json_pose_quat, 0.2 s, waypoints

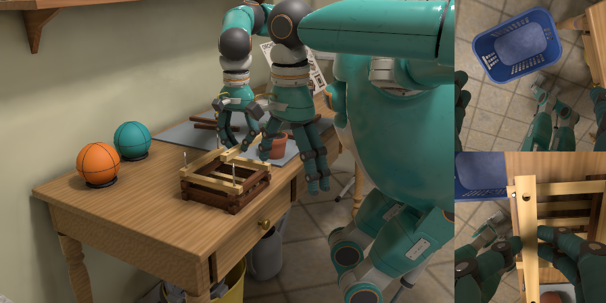R 411 155 156, 1 -1 -100, 87 -49 1, 12, tips 0 -16 145, 12 13 146, -12 13 147. L 310 424 219, 0 0 -100, 56 -83 1, 126, tips 0 75 145, 12 -74 147, -12 -74 147. Base. Camera 359 1049 514, 8 -92 -39, -100 -7 -5
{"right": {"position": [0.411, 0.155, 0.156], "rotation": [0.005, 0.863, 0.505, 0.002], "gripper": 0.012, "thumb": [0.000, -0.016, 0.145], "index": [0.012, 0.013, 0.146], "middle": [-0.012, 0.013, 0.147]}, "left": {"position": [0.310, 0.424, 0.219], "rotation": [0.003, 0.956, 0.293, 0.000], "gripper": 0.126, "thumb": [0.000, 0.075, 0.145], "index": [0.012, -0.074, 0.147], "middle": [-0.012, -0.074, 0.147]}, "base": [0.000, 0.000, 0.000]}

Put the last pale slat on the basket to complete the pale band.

{"right": {"position": [0.405, 0.158, 0.156], "rotation": [0.009, 0.863, 0.505, 0.001], "gripper": 0.000, "thumb": [0.000, 0.007, 0.134], "index": [0.012, -0.004, 0.139], "middle": [-0.012, -0.005, 0.139]}}
